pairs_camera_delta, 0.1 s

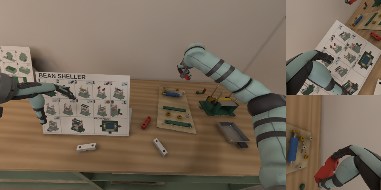R 254 -127 578, 54 47 70, -39 -60 70, 66, tips 14 3 105, 20 77 107, 5 86 105. L -263 40 303, -2 72 69, -27 66 -70, 81, tips 13 11 103, 21 -89 104, 5 -90 105. Base. Camera 475, 4 -78 -63

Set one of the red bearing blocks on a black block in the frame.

R: position x=+50 y=+11 z=-14 rotation rx=-0.3 ry=+5.0 rz=+4.1 grip=-15 thumb thumb_x=-1 thumb_y=+19 thumb_z=-1 index index_x=+0 index_y=-1 index_z=+0 middle middle_x=+1 middle_y=-18 middle_z=-1 | L: position x=+0 y=+0 z=+0 thumb thumb_x=+0 thumb_y=+0 thumb_z=+0 index index_x=+0 index_y=+0 index_z=+0 middle middle_x=+0 middle_y=+0 middle_z=+0 | base forward=+0 left=+0 turn_left=+0.0
